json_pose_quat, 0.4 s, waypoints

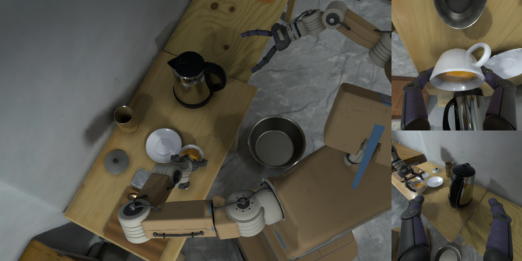R 556 -18 269, 22 88 -42, 97 -24 0, 126, tips 0 -74 146, 0 74 147. L 361 320 42, 37 -28 -88, 60 80 0, 78, tips 0 49 146, 0 -46 147. Base. Camera -113 408 1513, 36 -10 -93, -42 -90 -7
{"right": {"position": [0.556, -0.018, 0.269], "rotation": [0.331, -0.664, -0.519, -0.423], "gripper": 0.126, "thumb": [0.000, -0.074, 0.146], "index": [0.000, 0.074, 0.147]}, "left": {"position": [0.361, 0.320, 0.042], "rotation": [0.228, 0.308, 0.921, -0.074], "gripper": 0.078, "thumb": [0.000, 0.049, 0.146], "index": [0.000, -0.046, 0.147]}, "base": [0.000, 0.000, 0.000]}

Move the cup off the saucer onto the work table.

{"right": {"position": [0.557, -0.018, 0.269]}, "left": {"position": [0.361, 0.320, 0.043], "gripper": 0.126, "thumb": [0.000, 0.100, 0.127], "index": [0.000, -0.098, 0.132]}}
